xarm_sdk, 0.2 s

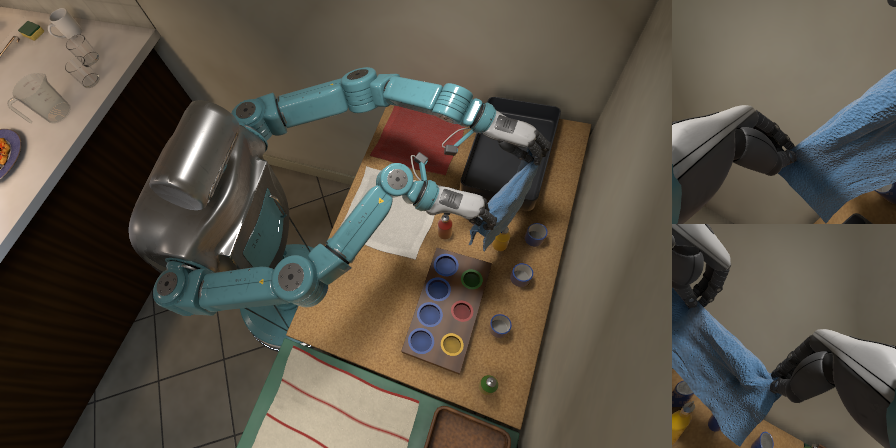R 719 56 1092, 48 1 -88, 86 -19 47, 0, tips 15 36 124, 22 52 126, 7 52 124. L 797 232 1093, 48 2 -88, -86 19 -47, 0, tips 18 -44 123, 22 -59 126, 4 -56 125. Base. Camera 703 -384 1984, -30 37 -88, 94 27 -21
right.set_servo_cartesian([719.2, 56.0, 1092.4, 152.0, -5.9, 80.7])
right.set_gripper_position(3)
right.move_thumb(14.8, 36.4, 124.3)
right.move_index(22.0, 51.7, 126.1)
right.move_middle(6.5, 51.8, 124.5)
left.set_servo_cartesian([797.2, 231.8, 1093.1, -152.1, 6.3, -98.9])
left.set_gripper_position(0)
left.move_thumb(17.5, -43.8, 122.6)
left.move_index(21.9, -59.4, 126.4)
left.move_middle(4.0, -56.3, 124.5)
base.move(0.0, 0.0, 0.0)

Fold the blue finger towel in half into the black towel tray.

right.set_servo_cartesian([719.4, 56.2, 1092.2, 152.0, -5.8, 80.7])
right.set_gripper_position(0)
right.move_thumb(19.8, 73.8, 105.3)
right.move_index(17.9, 22.9, 110.8)
right.move_middle(5.3, 41.8, 119.2)
left.set_servo_cartesian([797.6, 232.7, 1092.4, -152.1, 6.2, -99.0])
left.move_thumb(19.5, -73.8, 105.5)
left.move_index(19.1, -31.5, 112.9)
left.move_middle(4.4, -46.9, 119.7)
base.move(51.1, 16.5, 5.7)
